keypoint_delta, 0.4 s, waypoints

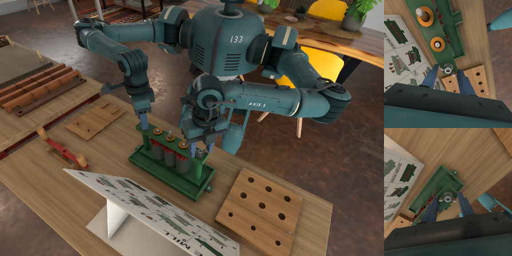R -142 488 502, 0 100 -1, -37 0 93, 45. L 49 487 383, -1 100 -1, 92 1 39, 45. Base. Camera 1475, 3 72 70, 100 -5 0

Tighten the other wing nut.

R500500500538499544462499456 L501500500453499537543499462 B500500500
